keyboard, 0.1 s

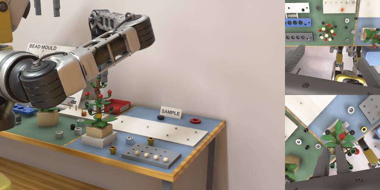R -139 304 1260, 0 100 0, 52 0 -85, 14. L -358 85 1405, 0 100 0, 74 0 -67, 110. Base. Camera 527, 0 28 96, 100 0 0

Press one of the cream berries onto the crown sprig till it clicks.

R> z12
